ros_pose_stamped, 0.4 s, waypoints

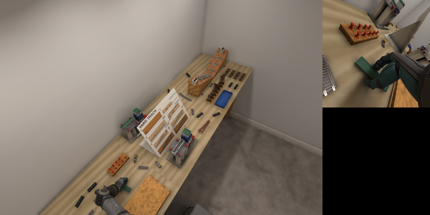R 597 79 13, 0 0 -100, 19 -98 0, 41, tips 13 13 105, 18 66 105, 3 66 105. Base. Camera 160 112 1091, 44 -48 -76, -80 -60 -8
pose: {position: {x: 0.5973, y: 0.0792, z: 0.0133}, orientation: {x: 0.996, y: 0.094, z: -0.002, w: 0.001}}
gripper: {position: 0.0410}
thumb: {thumb_x: 0.0127, thumb_y: 0.0126, thumb_z: 0.1046}
index: {index_x: 0.0178, index_y: 0.0663, index_z: 0.1054}
middle: {middle_x: 0.0033, middle_y: 0.0662, middle_z: 0.1051}
base: {forward: 0.0000, left: 0.0000, turn_left: 0.000}

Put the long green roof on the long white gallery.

pose: {position: {x: 0.5973, y: 0.0793, z: 0.0135}, orientation: {x: 0.996, y: 0.095, z: -0.001, w: 0.001}}
gripper: {position: 0.0283}
thumb: {thumb_x: 0.0128, thumb_y: 0.0196, thumb_z: 0.1046}
index: {index_x: 0.0178, index_y: 0.0590, index_z: 0.1055}
middle: {middle_x: 0.0034, middle_y: 0.0589, middle_z: 0.1051}
